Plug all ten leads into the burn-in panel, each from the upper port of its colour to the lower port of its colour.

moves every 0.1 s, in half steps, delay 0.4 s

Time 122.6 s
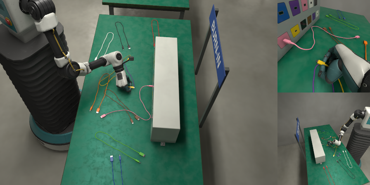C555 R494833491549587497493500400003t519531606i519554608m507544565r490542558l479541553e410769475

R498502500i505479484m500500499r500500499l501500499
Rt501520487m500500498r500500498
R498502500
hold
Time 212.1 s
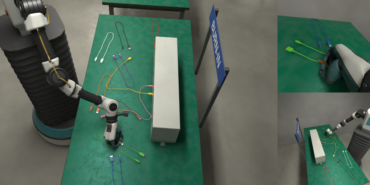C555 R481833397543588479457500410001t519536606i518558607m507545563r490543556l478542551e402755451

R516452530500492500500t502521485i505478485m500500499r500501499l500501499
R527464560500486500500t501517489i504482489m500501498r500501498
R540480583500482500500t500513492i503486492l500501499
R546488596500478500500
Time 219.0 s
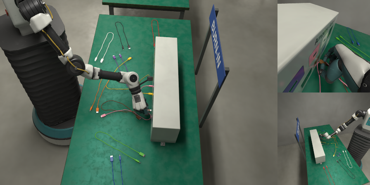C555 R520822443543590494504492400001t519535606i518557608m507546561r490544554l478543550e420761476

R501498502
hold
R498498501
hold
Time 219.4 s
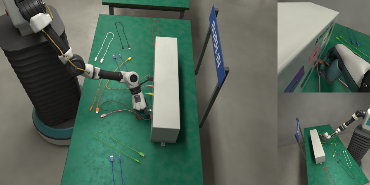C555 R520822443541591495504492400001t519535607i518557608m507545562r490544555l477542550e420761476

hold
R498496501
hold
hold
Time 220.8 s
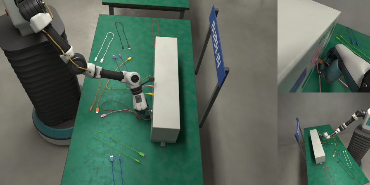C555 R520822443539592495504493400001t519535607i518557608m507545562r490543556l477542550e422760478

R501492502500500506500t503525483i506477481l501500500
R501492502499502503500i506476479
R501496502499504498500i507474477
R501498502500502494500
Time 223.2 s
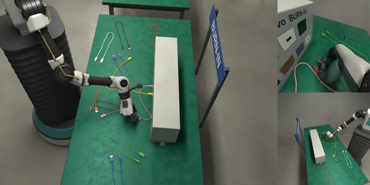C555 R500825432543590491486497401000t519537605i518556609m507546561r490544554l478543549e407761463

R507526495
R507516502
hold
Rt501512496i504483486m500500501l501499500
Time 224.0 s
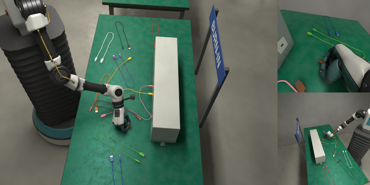C555 R492832422546588486471500404000t519537605i518556609m507545562r490544555l477543550e403761459

Rt500498500i500502500
Rt500496500i500505500
Rt499490500i499513499m500499503r500499502l500499502
R499496503t497489501i498513499m500499506r500497504
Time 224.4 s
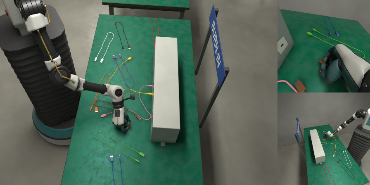C555 R492832422546588486471500404000t519537605i518556609m507545562r490544555l478542550e403761460

Ri498512499r500497505l501498504
Rt499499501m500500506r500498507l501498505
Ri500501500m500500506l501499503
Ri500497500m500500506r500500504l501498503
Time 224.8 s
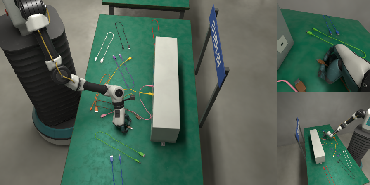C555 R493833422546588486471500404010t519529605i518564608m507544563r490543556l478542551e403761460

Ri501496501r500500502l501499503
Rr500500502
Ri500498500
Rl500500501
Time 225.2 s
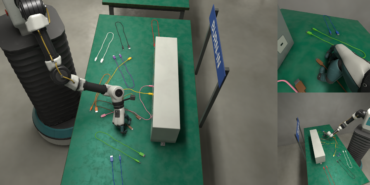C555 R492832422546588486471500404018t517525606i517572607m507544571r490540564l478540556e403761460

hold
hold
R501496504
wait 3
R501498502500508500500
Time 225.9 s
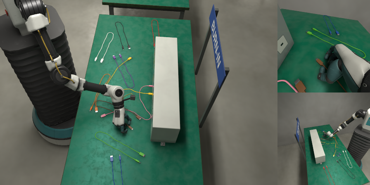C555 R492832422546588486471500404015t517526606i517568607m507544574r490540566l479539559e403761460

R501496502500518500500
R503496503500526500500t500503499i501497499r500500499
R506496504500532500500t499500500i500500501r499500500
R508496504500534500500t500504499i501496499m500500499r500500499l500501499
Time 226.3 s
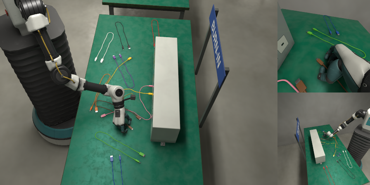C555 R493832422546588486470500405015t517526606i517568607m507544574r490540566l479539559e403761460

R508496504498534501500t500499500i500500501m500500501r500500501l500500501
R505498502498532501500t500503500i500497499m499500500r500500499l500501500
R503498503500528500500t500499501i499501501m500500501r500500501l500500501
R501502502500520500500
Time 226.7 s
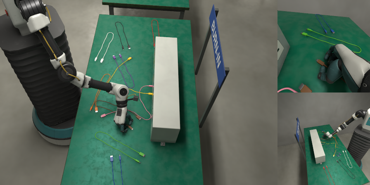C555 R494832422543588478453501412013t517527606i517567608m507544574r490540566l479539559e409762466

R499506503500510500500
R497508503500504500500t500498501
hold
Rt500497502
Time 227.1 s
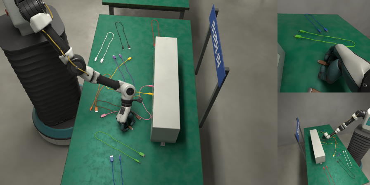C555 R495833421537588469435500424011t517529606i517566608m506544574r490540566l478539559e421759475

hold
Ri499502501
Rt500503502i500496501
Rt500503501
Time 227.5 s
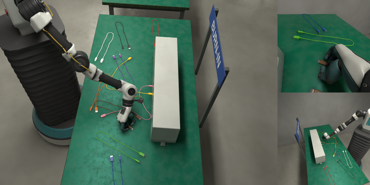C555 R495833421536588468433500426011t517528605i517566607m507544574r490540566l478539560e426757479

Rt500503501
Rt500503500i501495500
hold
Rt499499501i500496501
Rt499497501i500496501
Ri500496501
Ri500496501
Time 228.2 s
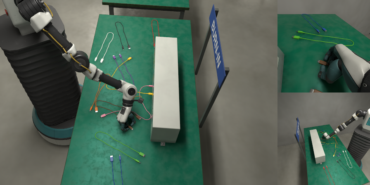C555 R495833421536588468433500426008t518531606i518562607m507544574r490540566l478539560e426757479

Ri500496501
Ri500496501
Ri500496501
Ri500501500
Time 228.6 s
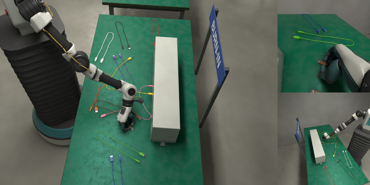C555 R495833421536588467433500426006t518530605i519558607m507544574r490540566l478539560e426757479

Rt500508498i501494497m500500498r500500498l501500499
Rt501516494i503488492m500500497r500500497l501500497
Rt502520491i504483488
R495498504m500500497r500500497l501500497
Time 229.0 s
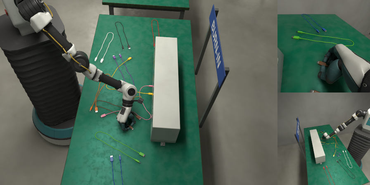C555 R495833421536588467433500426005t518529606i519554607m507544574r490540566l478539560e426757479

R495486504t501519489i504480487m500500497r500500497l501500497
R498468505500496500500i505480486m500500497
R502452512500490500500t500517490i504481487m500500497r500500497l500500498
R505454524500480500500t500512492i503485490m500500497l500500498
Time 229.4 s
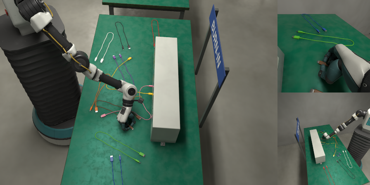C555 R495833421536587468433500426002t518532606i519556607m507544572r490540564l479539557e426757479

R511468536500470500500t499508495i502489493m500500497r500501497l500500498
R514482544500462500500t500509494i503487492m500500497r500501497l500501498
R517488545500460500500t500507495i501489493m500500497
R518490542500460500500r500501498l500501499
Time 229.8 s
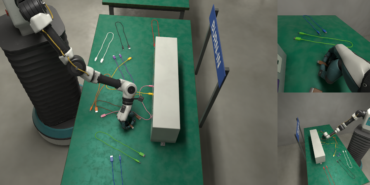C555 R495829422536588469434500425002t519533607i519556609m507544569r490540561l479539555e420759473

R519490544500460500500m500501498l500501499
R519490544500460500500r500501499
R517490545500460500500
R517490539500466500500
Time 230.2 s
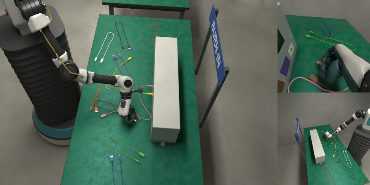C555 R498824430543588479455500411002t518533607i519555609m507544564r490541557l479540552e411762468

R513492529500472500500r499502499l500501500
R508494521500482500500
hold
R500496504
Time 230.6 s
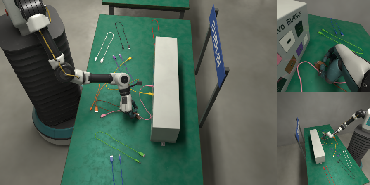C555 R503822439547588491481500402002t519533607i519555609m507545562r490542556l478541551e406763465

hold
hold
R513496500
R525496499
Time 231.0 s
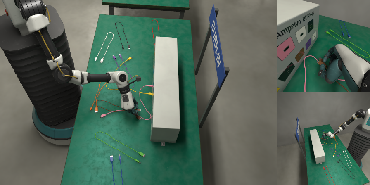C555 R505822444547588497495500400002t519533607i519555609m507545562r490543556l478542551e404763464

R532496501
R532498501
R530496500502500499500
R526496501
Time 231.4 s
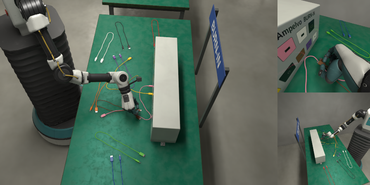C555 R506822444547588497495500400002t519533607i519555609m507545562r490543556l478542551e405763465

R515494501
R505496502
hold
hold
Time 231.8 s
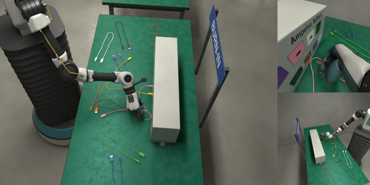C555 R512822444547588498495500400002t519533607i519555609m507545562r490543556l478542551e411762469

R501494497500492504500t499509494i503488492
R507492495498484507500t499511492i503486490
R509492495498488505500
R507494497499496503500
R509494501
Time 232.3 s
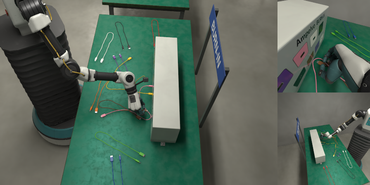C555 R514822444547588498495501400002t519533607i519555609m507545562r490543556l478542551e413762471

R507492502
R503494501
hold
hold
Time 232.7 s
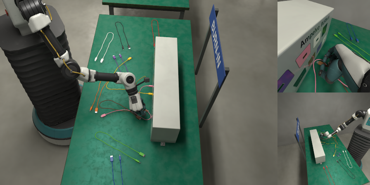C555 R516821442544590501502500400002t518533607i519555609m507545562r490543556l478542551e414761470

hold
R505496502501504504500
R511494502505510507500
R514494503507512508500
R510494503505510507500
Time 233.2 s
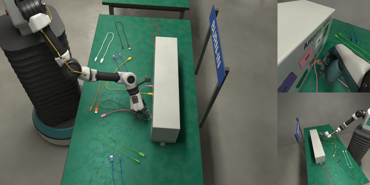C555 R517821442544590501502500400002t518533607i519555609m507545562r490543556l478542551e416761471

R507494502
R504494500
R502496499
Rt501513491i503485489
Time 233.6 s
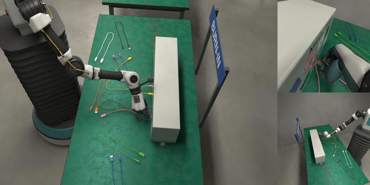C555 R519821442541591501497503400002t518533607i519555609m507545562r490543556l478542551e420759474

Rt502516489i504482487
Rt502518487i504480485
Rt502521485i505478482
R501494502501502502500t503524481i506475478
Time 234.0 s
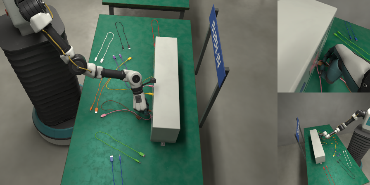C555 R520821442539592501494503400002t517533607i519555609m507545562r490543556l478542551e423758476

R503494503500506506500t503526480i506474477
R501494504500508506500
R502494506501508502500
R501496504500506494500t504525479
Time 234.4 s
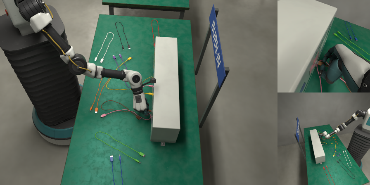C555 R520821442539592501494503400002t517533607i519555609m507545562r490543556l478542551e423758476

R501498502500502487500
R503498501498496490500
R504496499499492496500
R504494499501492502500
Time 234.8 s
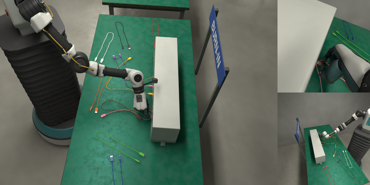C555 R520820443536593500491503401002t517534608i519555609m507545562r490543556l478542551e426757478

R504494500500498506500
R505492502500502506500
R504494505500504500500
hold
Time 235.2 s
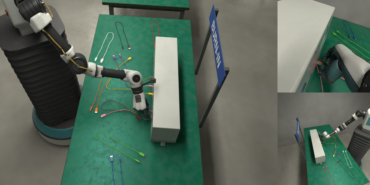C555 R520821443541591499491503401002t517534608i519556609m507545562r490543556l478542551e424758477

hold
hold
R500494504
R495496504500500496500
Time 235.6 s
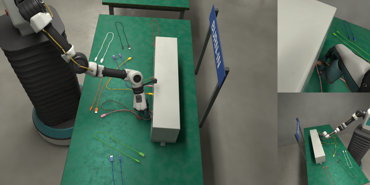C555 R520821442538593500492503400002t517534608i519556609m507545562r490543556l478542551e425758477

R494500502499498485500
R494504500497498474500t503524479i506476480
R494504500496496467500t502520483i505479485m500501499r500500499l500500499
R496504501498496467500t500517485i503484490m500501498r500501498l500501498
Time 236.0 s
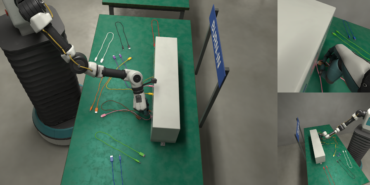C555 R520821442539592499491503400002t518534608i519556609m507545562r490543556l478542551e425758477

R498502501499498479500t499505496i498504509m500501499r500501499l500500499
R503500501t500515493i498501509m500499501r500500501l501499501
R505496502t501519490i499499506m500499502r500499502l501499502
Rt501514492i499502506m500499503r500499502l501499502
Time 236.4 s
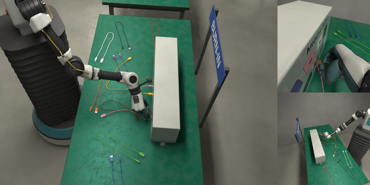C555 R520821443550587499492503400000t520533609i520551604m507545562r490543556l478542551e418761474

Rt500504497i498509509m500499505r500498504l501499503
Rt500502498i498510510m500499507r500498506l501498505
Rt500503497m499499507r500498506l501498506
Rm499500506r500499505
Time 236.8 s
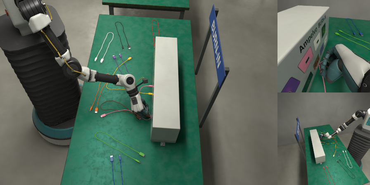C555 R520822442560580499494503400000t517537609i521541598m507545562r490543556l478542551e415762473

Rr500499503l500500503
Rm500500503r500500502l500500502
Rr500500502
hold
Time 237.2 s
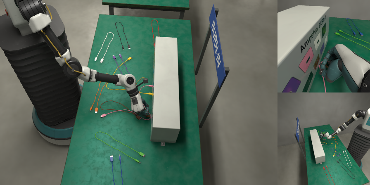C555 R521822443560580499494503400000t517536610i521544600m507543569r490541562l479539556e416762473

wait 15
R484498502500502504500i498507507
R470500499498504511500i498509508
R461502498497506514500t501496498i497517508
R459502498499506515500t501502497i498511508
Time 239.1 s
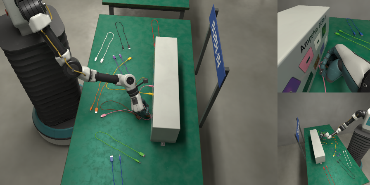C555 R521822443560580499494503400000t517536610i521544600m506543574r490540566l479539559e416762473

R461502499499506513500t501492498i497519506
R467500497498504511500
R481498501498504507500t500492500
R492498501t499497499
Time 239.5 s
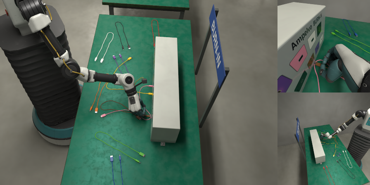C555 R515823442554584496491501400000t517535608i519553606m506543574r490540566l479539559e413762472

hold
hold
hold
R515506499t500501500i500499500
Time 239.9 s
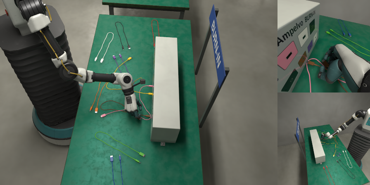C555 R509824441548588494488500401011t518528607i518566608m506543574r490540566l479539559e410763470

R533516496500498500500
R544524497t501504499i501496498r500500499
R542526497t501500500i500499500r500500501
R526524501t500504498i500495498m500500499r500500499l500500499
R510520503t500499500i500501500m500500501r500500501l500500501
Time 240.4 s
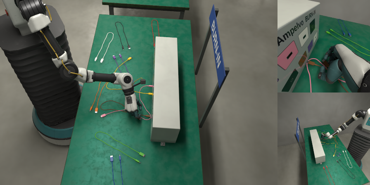C555 R510824441548588494487500401012t517528606i518566608m506543574r490540566l479539559e412763471

R500516500i500501500m500500501
R498514501l500500501
R494516502
hold
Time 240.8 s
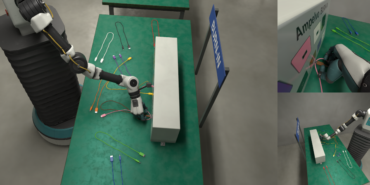C555 R518830440547588495488500401009t518530606i518564608m506543574r490540566l479539559e424760481

hold
R494506502
R494498502502500495500
R496496501501496487500
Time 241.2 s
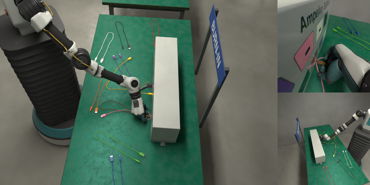C555 R519832440547588493488499401010t518529606i518564607m506543575r490540566l478539560e428758484

R496498501501492478500
R494504502500492483500
R494510502r500501500
R496516501
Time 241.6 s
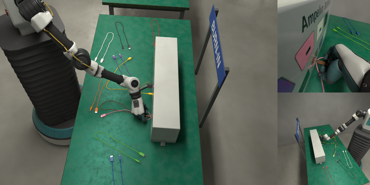C555 R519832440547588494489499401010t518529606i518565607m506543575r490540566l478539560e427758483

R497520503503500497500r500501501
Rl501500499
hold
hold
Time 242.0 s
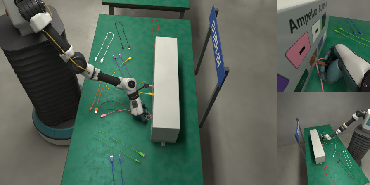C555 R519831440554584495493499400010t518529606i518565607m506543575r490540566l478539560e422761480

R494518502r501501501
R496506501
R496496501
R494496502
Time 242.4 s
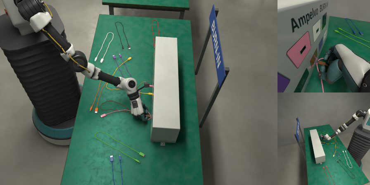C555 R520831440554584495493498400010t518529606i518565607m506543575r490540566l479539559e423760481

R494496502
Rl500500501
hold
hold
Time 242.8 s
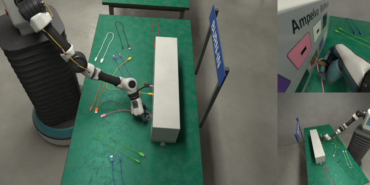C555 R520831440554584495493499400010t518529606i518565607m506543575r490541566l479539559e422761480

R496498501501494502500
R496496500499486509500
R496494500499480513500r499499500
R497492499498474518500i500501500
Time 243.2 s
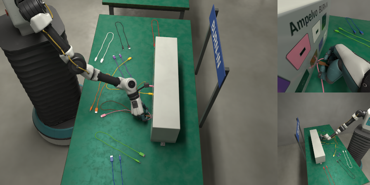C555 R520830440555583496493500400010t518529606i518565607m506543575r491541567l479539560e421761479

R498492501499470520500
R500492500497470520500t500499500
R501494502497470520500r500500499
R499496503498472518500
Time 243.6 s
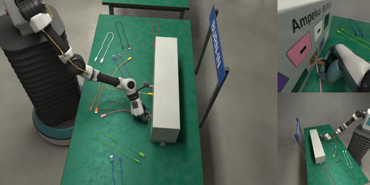C555 R519831440551586500501499400010t518529606i518565607m506543575r490541567l479539560e420761477

R498498501499478513500
R498504501499486509500
R498512501
R499516503499498503500
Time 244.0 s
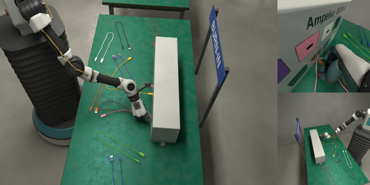C555 R519830441537593507522499402011t518529606i518565608m506543575r490540567l479539560e419760474

R497510503
Ri499501501
hold
Rt500499501i499501502
